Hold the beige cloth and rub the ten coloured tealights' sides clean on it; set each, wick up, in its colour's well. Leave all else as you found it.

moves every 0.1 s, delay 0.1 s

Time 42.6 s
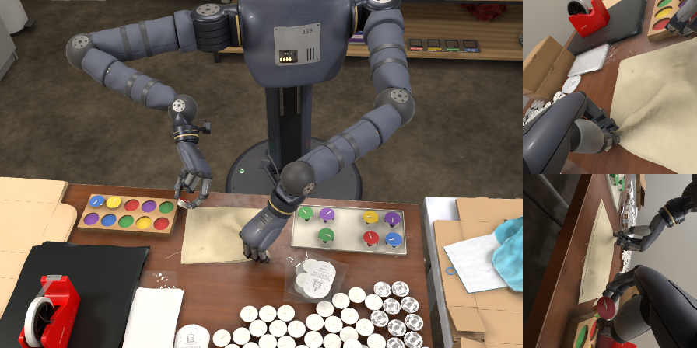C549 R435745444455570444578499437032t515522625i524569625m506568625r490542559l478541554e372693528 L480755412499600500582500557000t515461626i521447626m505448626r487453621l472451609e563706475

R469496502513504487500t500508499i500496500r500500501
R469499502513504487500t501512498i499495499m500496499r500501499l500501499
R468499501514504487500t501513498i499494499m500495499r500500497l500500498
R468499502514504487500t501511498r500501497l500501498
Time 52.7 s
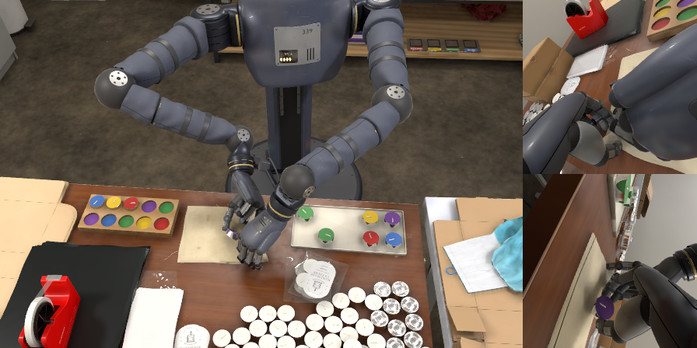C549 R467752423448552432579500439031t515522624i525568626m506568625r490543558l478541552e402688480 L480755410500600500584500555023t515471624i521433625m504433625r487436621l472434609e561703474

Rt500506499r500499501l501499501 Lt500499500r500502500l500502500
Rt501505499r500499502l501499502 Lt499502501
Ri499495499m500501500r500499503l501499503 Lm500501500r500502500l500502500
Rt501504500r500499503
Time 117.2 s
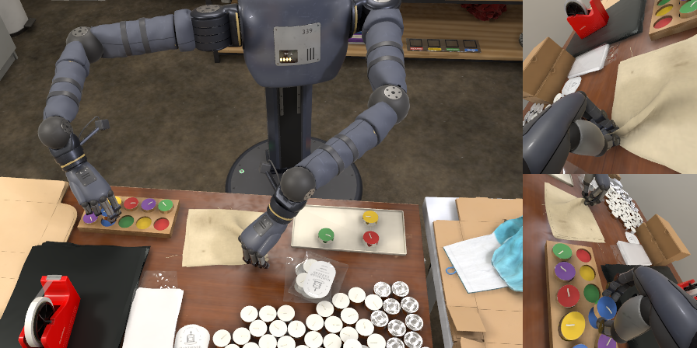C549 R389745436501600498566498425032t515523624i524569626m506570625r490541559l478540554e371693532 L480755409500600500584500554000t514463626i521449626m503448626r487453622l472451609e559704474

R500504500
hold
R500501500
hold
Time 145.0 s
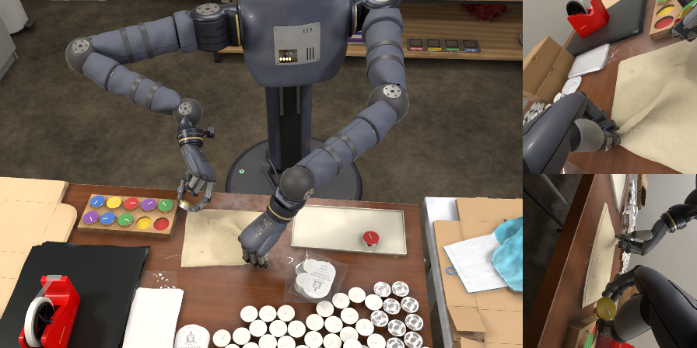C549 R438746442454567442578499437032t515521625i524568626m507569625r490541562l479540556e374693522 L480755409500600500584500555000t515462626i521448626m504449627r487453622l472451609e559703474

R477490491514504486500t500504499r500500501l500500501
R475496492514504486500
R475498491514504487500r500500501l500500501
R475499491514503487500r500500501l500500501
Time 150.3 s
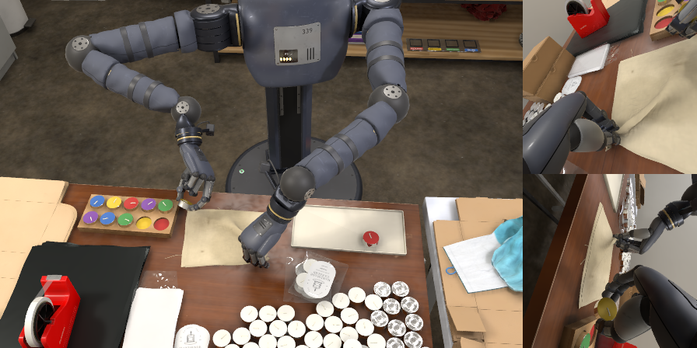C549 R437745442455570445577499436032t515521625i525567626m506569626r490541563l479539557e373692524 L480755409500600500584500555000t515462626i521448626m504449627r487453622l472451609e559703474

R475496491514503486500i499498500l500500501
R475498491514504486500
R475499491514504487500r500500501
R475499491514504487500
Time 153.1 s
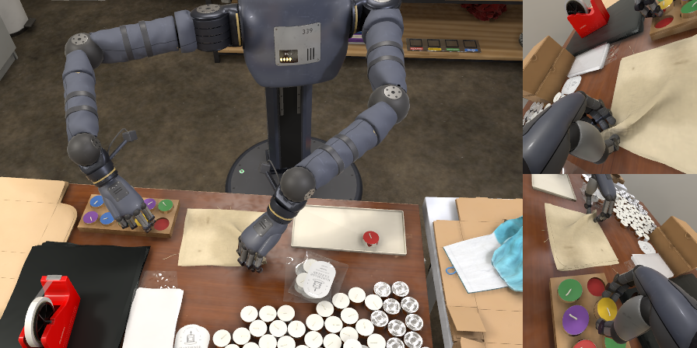C549 R410751433508599506565499424032t515521625i524567626m506569626r490541565l479539558e373691524 L480755409500600501584500555012t516461621i521434624m504434624r488434622l472432609e559704474

Lt499503502i500499501
Lt499506502r500503500
Lt499505502r500503500l500502500
Lt500505502l500502500
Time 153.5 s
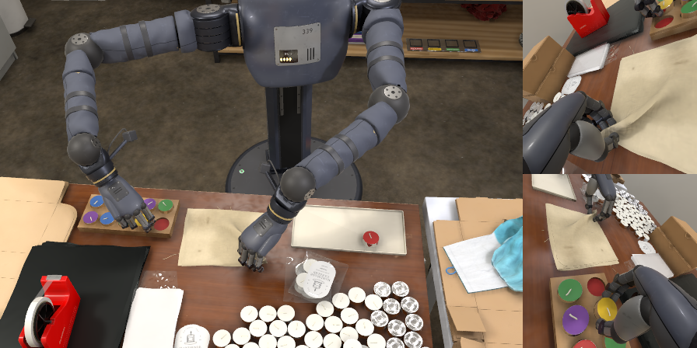C549 R410751434508599506565499424032t515521625i524567626m506569626r490541565l479539558e373691524 L480755409500600501584500555011t516461622i521435625m504436624r488437622l472435609e559704474

Li500499500l500502500
Lm500500501
Lt500502500l500501500
Rt500502500i500499500m500499500 Li500499500
Rt500501500i500499500m500499500 L500499500t500506500i500497500m500497500r500495500l500495500
Rt500499500i500501500m500501500 L500497500t500511501i500494501m500493500r500490500l500490500
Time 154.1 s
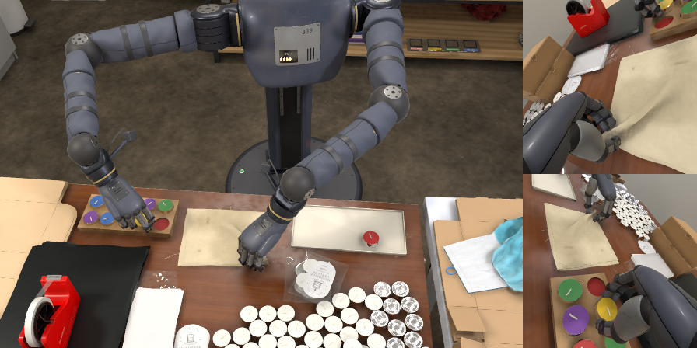C549 R410751434508599506565499424032t515521625i524567626m506569626r490541565l479539558e373691524 L480755409500600501584500555016t515466624i521434624m504436625r488439622l472437609e559703474

Rt500497500i500503500m500503500 L500494500t500512501i500494501m500492500r500490500l500490500
R501496500t500496500i500505500m500505500 L501489500r500493500l500493500
R503486500t500493499i500510499m500509500 L503483500l500496500
R514480498t500496500i500509499m500508500r500500501l500500501 L510479500r500498500
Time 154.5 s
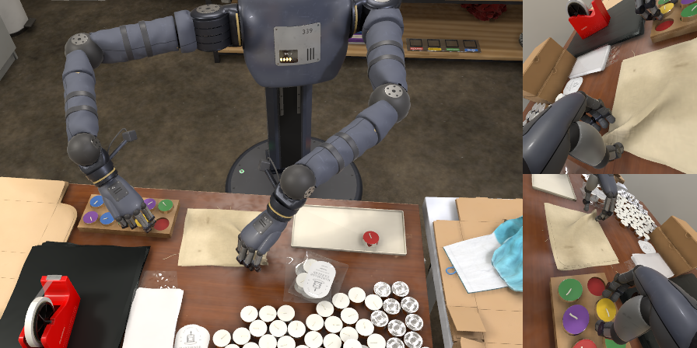C549 R410750434508599506565499424038t515518625i524570626m506571625r490541565l479539558e373691524 L480753409500600501584500555034t515478625i521428625m504428625r488429622l472427609e560702474

R531481496499501500500t500499500m500505500 L523476499
R546487494499501501500e505490485 L534478498e533487499
R553494492 L542485499e537491500
R555498492500500501500 L545491499e539496503
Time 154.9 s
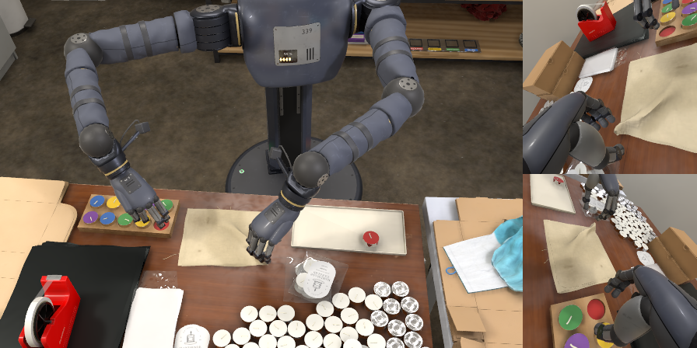C549 R422743432508600505565499424049t515515625i524579625m506579625r490541565l478539559e374689521 L489743409500600500584500555036t515479625i521428625m504428625r488427622l472425609e569697474

R556501493500501501500i499499500 L545495498e538499506
R556500492499501501500 L545497498
R556499492 L545497499
R556500493499501501500 L546498499
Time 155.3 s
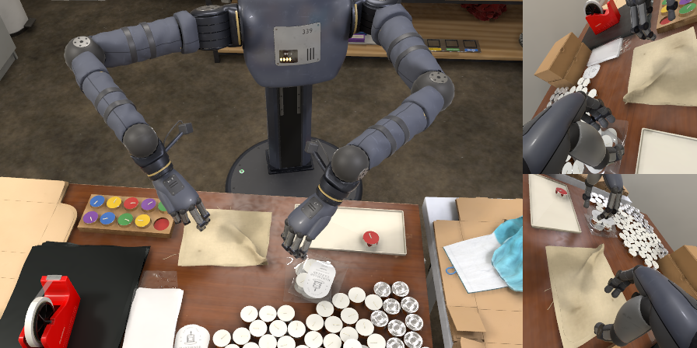C549 R446743429506600505564500423049t515515625i523578625m506579625r490541565l478539559e380684508 L508740408500600500584500555036t515479625i521428625m504428625r488427622l472425609e585696476

R555500493 L546497498
R555500493 L546497498
R555500492499500500500e533489464 L545497499e528499512
R555500492499501501500e537488465 L545497499e526498512
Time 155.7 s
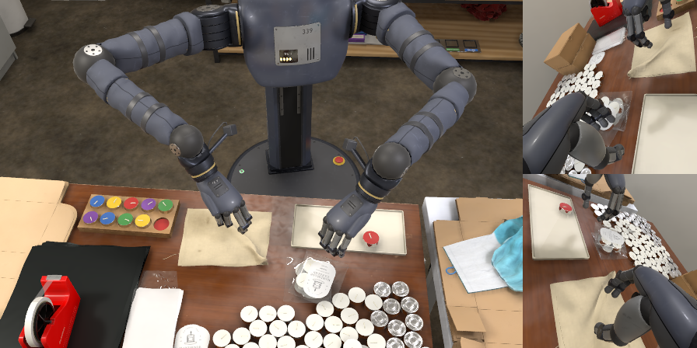C549 R470743426505600504564500423048t514515625i523578625m506579625r490541565l478539559e391680492 L528739408500600500584500555036t515479625i521428625m504428625r488427622l472425609e599698481

R555500493499501501500e540490467 L546497498e523499512
R555500493499501501500e542493469 L546497498e522501511
R555499492e545495472 L545498499e519501513
R555500492499500501500e547497475 L545498499e517500513
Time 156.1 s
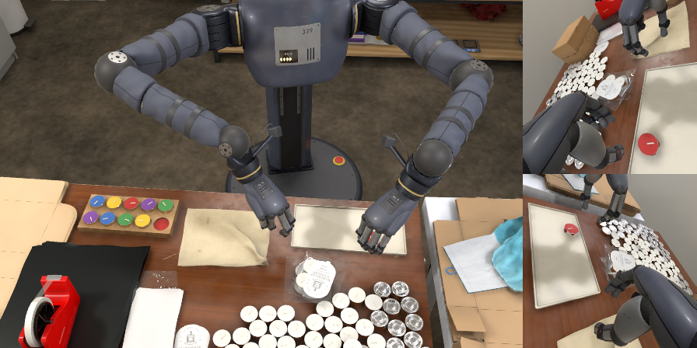C549 R494743423503600503563500422048t514515625i523578625m506579625r490541565l478539559e409675478 L548738408500600500584500555036t515479625i521428625m504428625r488427622l472425609e609698487

R555500493e549498477 L545497498e516499511
R556500493499501501500e550500481 L545497498
R555500492e552501484 L545497499
R555502492e551504488 L541497499
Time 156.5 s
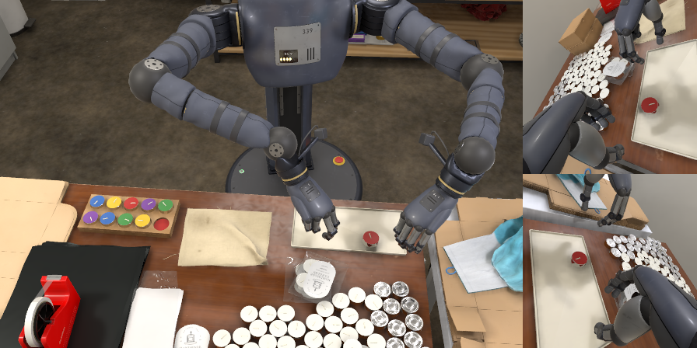C549 R518743420502600502562501422048t514515625i523578625m506579625r490541565l478539559e430674468 L568737407500600500584500555036t515479625i521428625m504428625r488427622l472425609e616698492

R554504493498501501500e553507491 L532497499
R547510494e548511494 L521499499
R532517496e535514496 L510499499
R517517497e520512498
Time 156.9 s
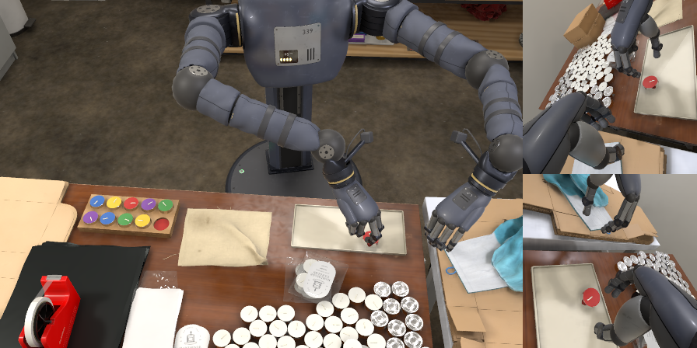C549 R542745418500600501561500421048t514515625i523578625m506579625r490541565l478539559e453677464 L582736407500600500584500555036t515479625i521428625m504428625r488427622l472425609e619697494

R505510498
R500502499499500500500
hold
R500499501
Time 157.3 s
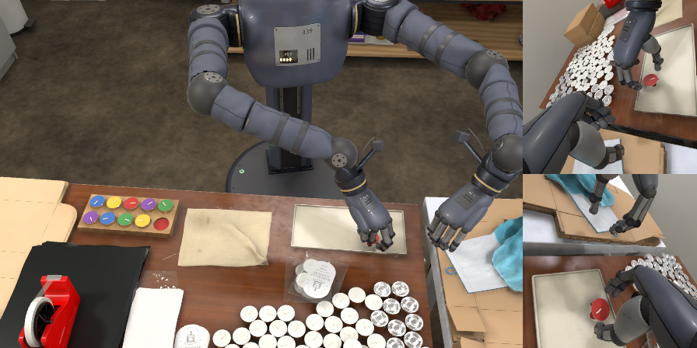C549 R546750417500600500561500421048t514515625i523578625m506579625r490541565l478539559e458681464 L583736407500600500584500555036t515479625i521428625m504428625r488427622l472425609e619697494

hold
hold
R499507500t501505500i500495500m500495500 Lt500498500i500501500r500505500l500505500
R500513500 Lt500493499i500503500m500501500
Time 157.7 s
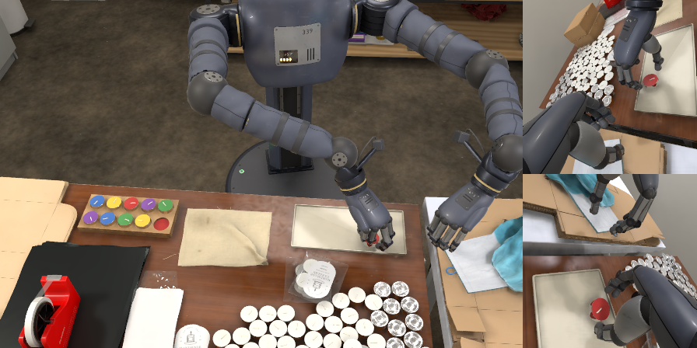C549 R546750417500600500561500421048t515515625i523578625m506579625r490541565l478539559e458680464 L583736407500600500584500555036t515479625i521428625m504428625r488427622l472425609e619697494

R500511500t500505500m500495500 Lt500496500i500504500m500503500r500503500l500503500
R500504500t500505500i500496500m500495500 Lt500496499i500502500m500501500r500502500l500501500
Rt500504500i500496500m500495500 Lt500491498i500505499m500503499r500501500
Rt500501500i501500500m500499500 Lt500499500i500501500m500501500
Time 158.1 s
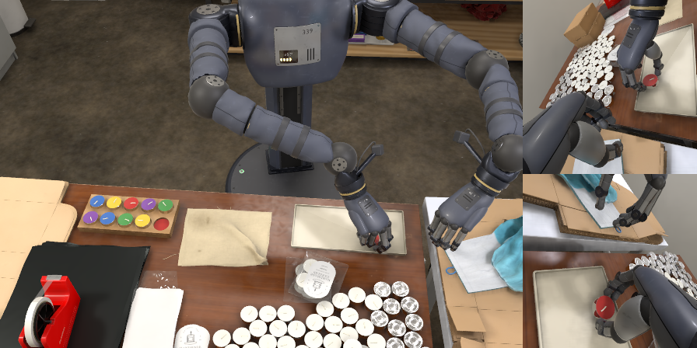C549 R546754417500600500561500421035t515521625i523572625m506572625r490541565l478539559e458683464 L583736407500600500584500555028t515473624i521431625m504430625r488432622l472429609e619697494

Rt500506499i500498500m500498499 Lt500495499i500504499m500502500
Rt501512497i500495499m500495498r500500497l501500497 Lt500504501i500499500m500502500
Rt501517495i499492498m500492497 Lm500502500
R500499500t501515496i499492498 L498500501
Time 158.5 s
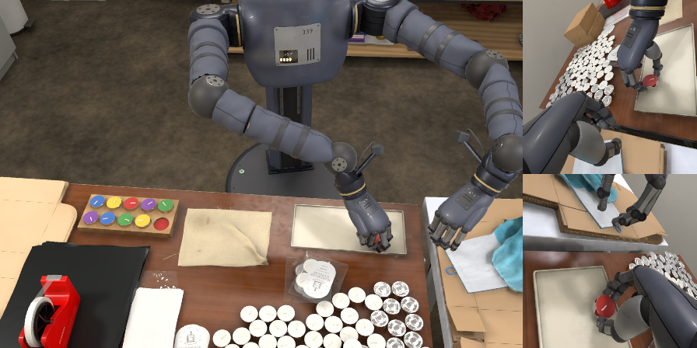C549 R546754417500600500561500421031t515524624i524571625m506570625r490541564l479539558e458683464 L583736407500600500584500555023t515471624i521434625m504432625r488432622l472430609e619697494

R499493500499500501500t501515497i499490498m500492498r500500497l501501498 L486500501
R497486501497499503500l501501498 L472501501
R489480502494498506500r500500497l500500498 L459501501
R479478503491497510500i499492498r499500497l500500498e490473505 L451501502
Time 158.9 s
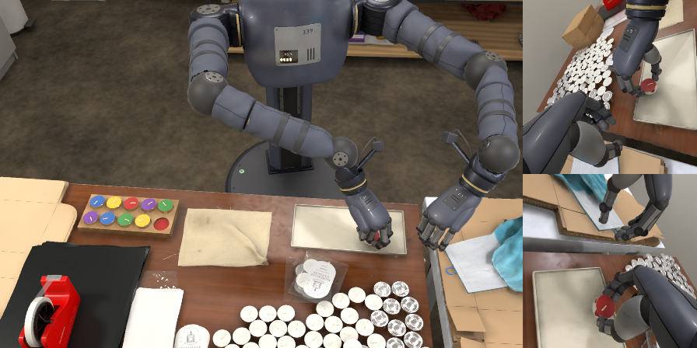C549 R545750417497600497562499422030t515524624i524570625m506568625r491541561l479540555e458681464 L575736407500600501584500555025t515473624i521433625m504433625r488432622l472430609e618698493

R467484504489496512500t501513497i499494499m500495499l500500498e483472506 L447501502
R457493505489496512500t501510498i499495499m500496499r500501497l500501498 L447501502
R451499505489496512500t501509498m500497499r500501498l500501498e465493504 L447502502e480497487
R450500505489496512500t501507498i499496499e464497504 L446502501e478496486
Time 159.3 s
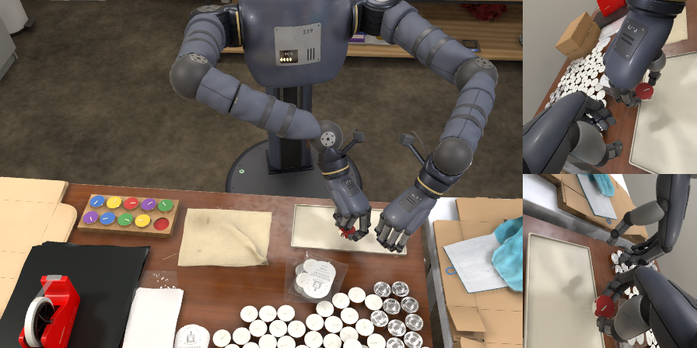C549 R529744418481596480567497426030t515524624i524571625m506569625r490541558l479541552e450670466 L552737408500600501584500555025t515473624i521433625m504433625r488432622l472430609e611698488

R450501505489497512500t501506499m500497499r500501499l500501499e467494507 L447502501e474497487
R450501505488497512500r500502499e469491509 L448502502e472498486
R450502505489496512500t501510498i499494499m500496499e469493510 L448501502e470498486
R449502505489496512500t501512498e469495511 L447501502e467498487
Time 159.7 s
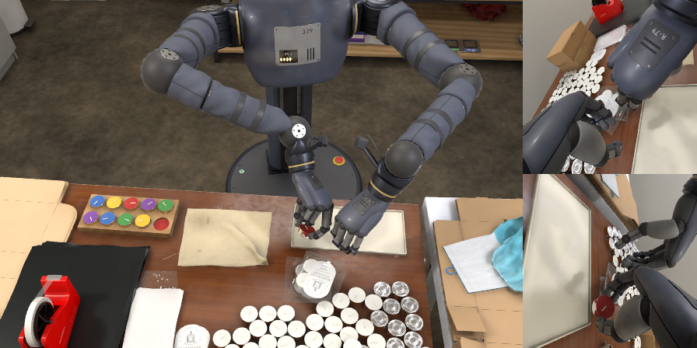C549 R506744419467586462571496430031t515523624i524570625m506569625r490543556l478542551e435668469 L529738408500600501584499555025t515473624i521433625m504433625r488432622l472430609e600697482

R448503505489497512500i499493499m500495499e465504512 L447502502e464499489
R449502505489497512500e461514512 L448502501e464498488
R451504505489496513500t501510498i499494499e458522514 L448502501e460498491
R453504504488496513500t501508498i499495499m500497499e460525516 L447503502e458499493
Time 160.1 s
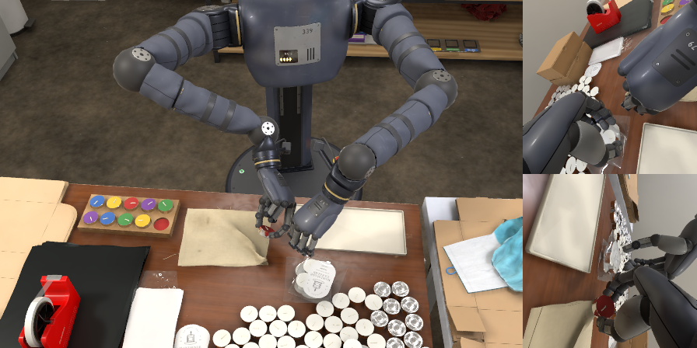C549 R484745420456571446576497435030t515524624i524570625m506568625r490543556l478542551e419670474 L506739408500600501584499555025t515473624i521433625m504433625r488432622l472430609e585696476

R460504504489497512500t501506499i499496499e467524515 L449509502e457502494
R470503503490498510500t500505499i499497499m500498499r500499501l500500501e475521513 L453516501499501500500e457506499
R484503502493498507500r500499502l501499502e486516507 L464527501e466513501
R495503501497499504500t500506499e494511503 L477535501e476518503
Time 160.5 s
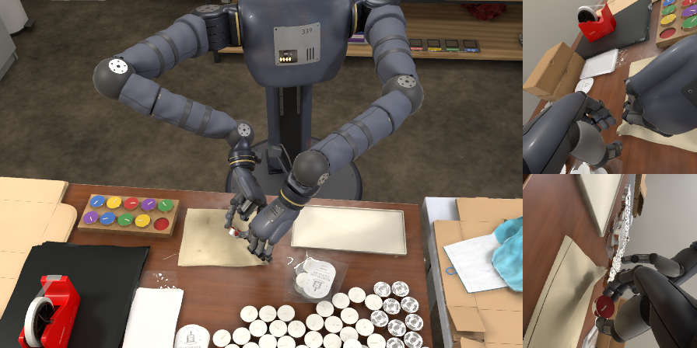C549 R468746421448554434579500438031t515523624i524571625m506569625r490542557l478542552e404680480 L485744408500600501584499554025t515473624i521433625m504433625r488432622l472430609e566696474

R500503500499500502500t501509498i500495499m500497499 L490530500e489516503
R501505500t501510498i500494499m500496499r499501499l500500499 L497520500e496512502
R501508500l500501499 L500510500e501506502
R500510500t501510498i499494499 L500503500e500500500
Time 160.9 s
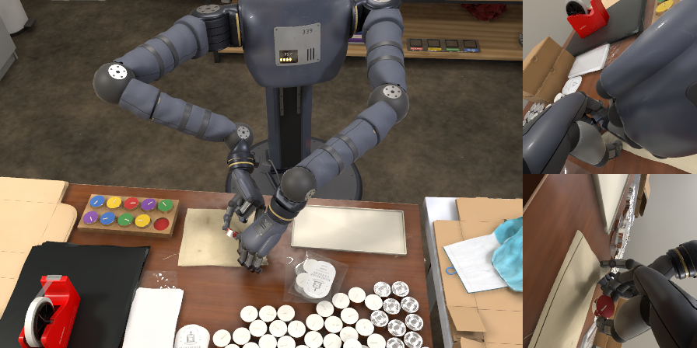C549 R467747421447552432579500439031t515524624i524570625m506569625r490542557l479541552e403683480 L480755408500600500584500554025t515473624i521433625m504433625r488432622l472430609e559703474

R500512500r500500499l500501499 Le500500500
R500512500
R500508500 Li501500501
Li501499501
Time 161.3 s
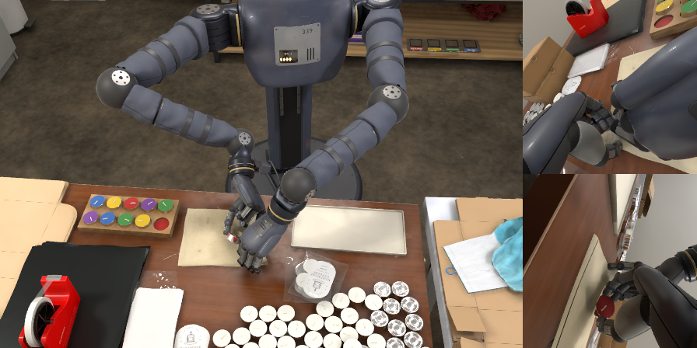C549 R467752421447552432579500439031t515524624i524570625m506569625r490543556l478542551e404686479 L480755408500600500584500554025t515473624i521433625m504433625r488432622l472430609e559703474

hold
Rt501509498i499495499r500501499
hold
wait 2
R482501514e477510518 Lt500498500i500503500m500503500r500504500l500504500
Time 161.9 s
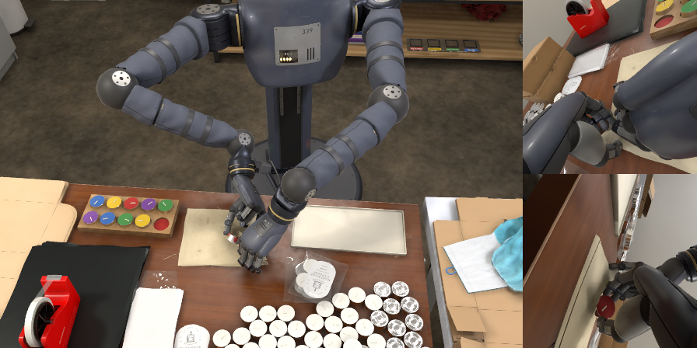C549 R467752421447552432579500439031t515524624i524570625m506569625r490543556l478542551e404687479 L480755408500600500584500554025t515473624i521433625m504433625r488432622l472430609e559703474

R465501529e457516537 Lt500496500i500505500m500504500r500505500l500505500
R456501535e452517548 Li500506500m500504500r500506500l500505500
R457501534t501510498e456513554 Lt500496500i500506499m500504500r500506500l501506500
R458501534500500500500i499494499m500495498e460511561 Lt500497500i500506500m500504500r500506500l501506500
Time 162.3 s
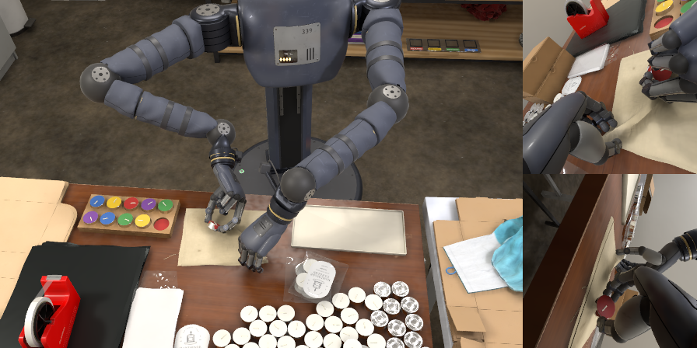C549 R453752432447552432579500439031t514524624i524570625m506569625r490543556l478542551e390692492 L480755408500600500584500554017t515470624i521438626m504437625r488438622l472435609e559703474

R464500530e468508558 Lt500497500i500505500m500504500r500506500l500505500
R493498505t502510498 Lt499496500i499505500m500504500r500506500l500505500
R526496478 Li499506499m500504500r500506500l500505500
R544497464 Lt500496500i500506500m500504500r500506500l500506500
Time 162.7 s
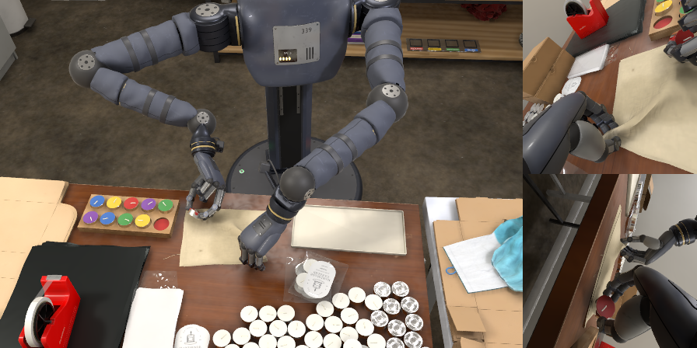C549 R445752438448552432579500439030t515524624i524570625m506568625r490543556l478542551e378695510 L480755409500600500584500554008t515466624i521444626m504442625r488445622l472442609e559703474

R546500463e540498444 Lt500496500i500505500m500505500r500506500l500506500
R544503465e544500450 Lt500495500i500505500m500505500r500505499l500506500
R538504470e536502463 Lt500495500i500506498m500505500l500505500
R508502495e508502493 Lt500493500m500505500
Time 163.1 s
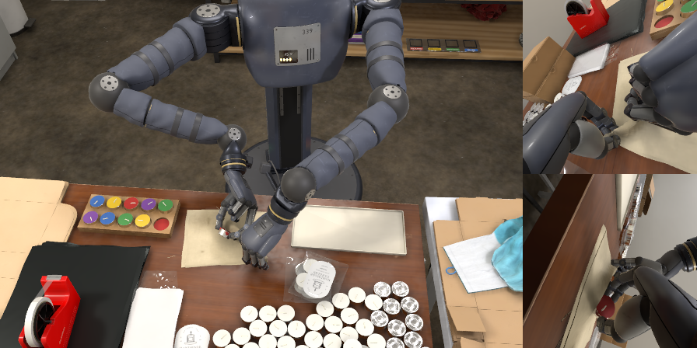C549 R464752423447552433579500438030t515524624i524570625m506568625r490543556l478542551e395695486 L480755408500600500584500554001t515464625i521448626m504447626r488452622l472449610e559703474

R474501522e475501525 L501501501t500497499i500502499m500506499
R455501535e459500544 L500501502t501492498i499504499m500502499
R452501537e456499554 L500502502t501485495i499509497m501504497
R454501537e460500560 Lt502478492i498512496m501505497
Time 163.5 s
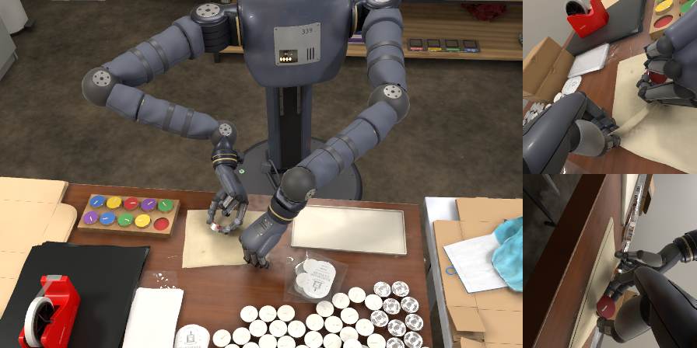C549 R454752431448552432579500439030t514524624i524570625m506568625r490543556l478542551e390695492 L480755409500600500584500554000t515464626i521449626m504449626r488453621l472451609e559703474

R461501532e469502557 L501501501t502477492i498512495
R491498508e494500513 L500501501500500500500t502478492
R524496480e519495464
R543497465
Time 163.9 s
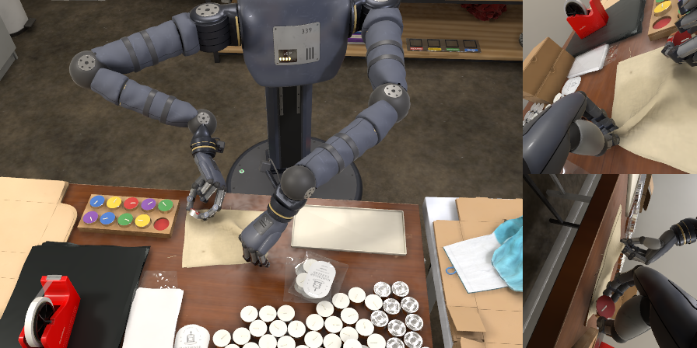C549 R445752438448552432579500439030t515524624i524570625m506568625r490543556l478542551e379695509 L480755409500600500584500554000t514462625i520448626m504449626r488453621l472451609e560703474

R546500464
R544503466
R537504470
R508503494
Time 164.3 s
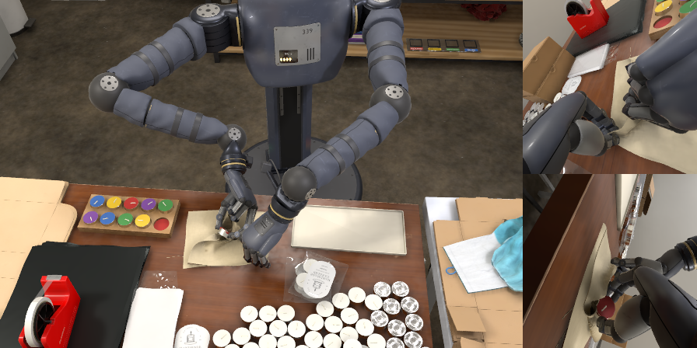C549 R464752423447552433579500438030t515524624i524570625m506568625r490543556l478542551e395695486 L481755409500600500584500554000t514462625i520448626m504449626r488453621l472451609e560703474

R474502521e475497524
R455502536
R452502538
R453502537503500498500
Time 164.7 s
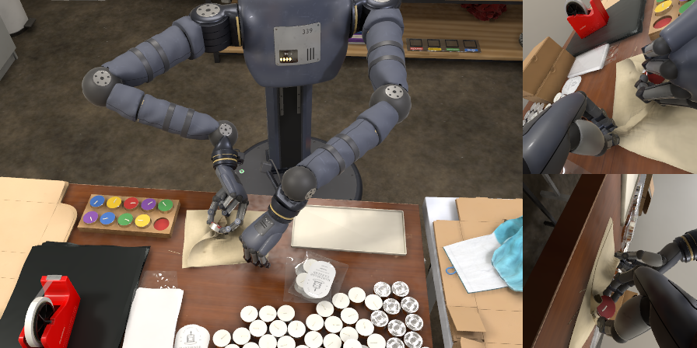C549 R454752431448551432579500439030t514524624i524570625m506569625r490543556l478542551e390695491 L480755409500600500584500554000t514462625i520448626m504449626r488453621l472451609e560703474

R456499534506500496500
R470486521509502492500
R485474506512503489500
R491473496513503487500
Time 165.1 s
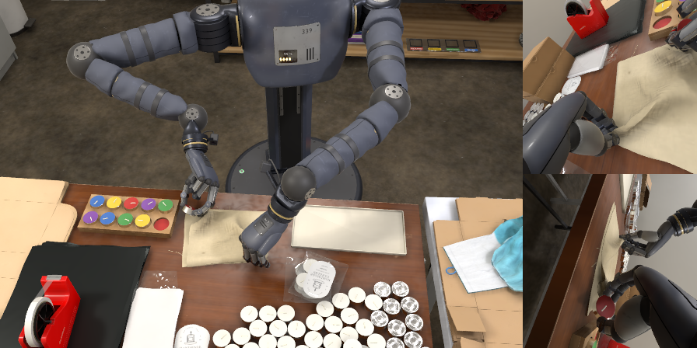C549 R439749442451562439578499437031t515524624i524570625m506568625r490543556l478542551e375694517 L480755409500600500584500554000t514462625i520448626m504449626r488453621l472451609e560703474

R488481493513503487500
R484490492513504486500
R483496491513504486500
R484498490514504486500
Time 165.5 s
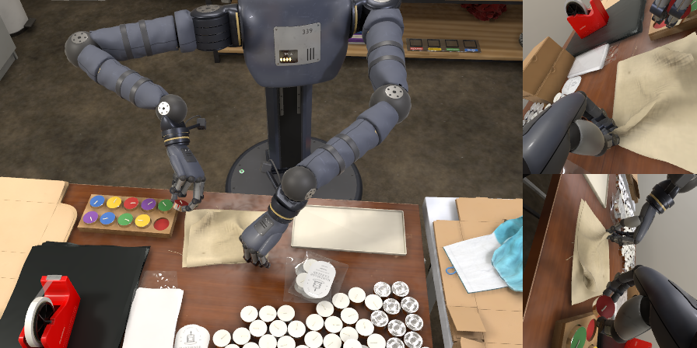C549 R434743439463581455574497433031t515524624i524570625m506568625r490543556l478542551e372692526 L480755409500600500584500554000t514462625i520448626m504449626r488453621l472451609e560703474

R484498491514503486500
R484499491513503486500
R483500491513504487500
R484500490513504487500
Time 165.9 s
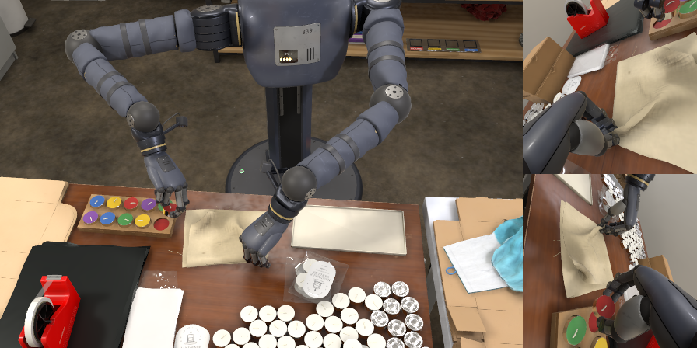C549 R427743436479594475570496429030t515524624i524570625m506568625r490543556l478542551e372691528 L481755409500600500584500554000t514462625i520448626m504449626r488453621l472451609e560703474

R484502491513503486500
R485505492513503486500
R488508493512503487500
R494508496508502492500
